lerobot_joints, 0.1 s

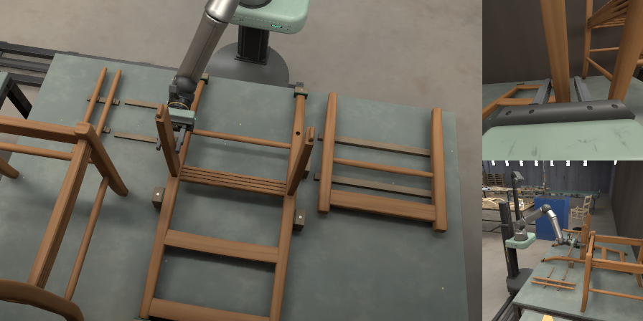R joints -3 52 -21 99 -14 -64 23, 782 -108 261, 100 4 0, 4 -100 1, 46. Torso joints 407. Camera 1312 177 1386, -43 -6 -90, -20 98 3
{"j1.pos": -3.1, "j2.pos": 52.4, "j3.pos": -21.4, "j4.pos": 99.2, "j5.pos": -13.8, "j6.pos": -63.9, "j7.pos": 22.9, "grip.pos": 42, "t1.pos": 406.9}

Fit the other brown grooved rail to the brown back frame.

{"j1.pos": -3.1, "j2.pos": 52.5, "j3.pos": -21.4, "j4.pos": 99.2, "j5.pos": -13.7, "j6.pos": -64.1, "j7.pos": 22.8, "grip.pos": 46, "t1.pos": 406.8}
